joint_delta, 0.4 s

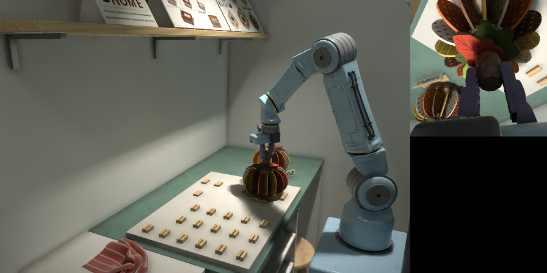R joints -22 16 -51 122 1 57 163, 413 -136 173, 0 0 -100, 60 80 0, 23. Torso joints 454. Base. Camera 47 1084 581, 45 -86 -26, -89 -46 0

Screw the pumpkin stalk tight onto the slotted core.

R500500500500500500500510 B500500500
